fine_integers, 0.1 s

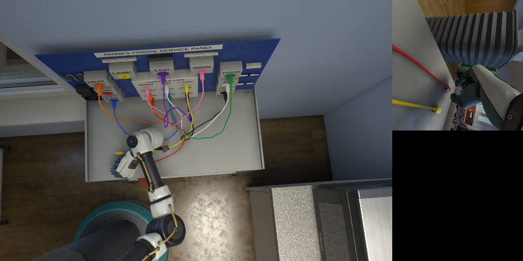R 339 -309 37, 38 65 -66, -86 51 0, 10, tips 15 29 124, 15 64 125, 6 43 74, -10 40 66, -22 39 59. Base. Camera 142 -557 1270, 16 -7 -98, -41 -91 0
33894,-30877,3738,-11680,20342,5278,986,1518,2910,12424,1522,6447,12519,644,4344,7410,-960,4041,6569,-2152,3892,5938,0,0,0

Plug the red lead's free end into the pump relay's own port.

33880,-30963,3195,-11955,20209,5417,931,1507,2921,12423,1509,6418,12515,638,4354,7430,-969,4011,6540,-2134,3894,5946,0,1,-2
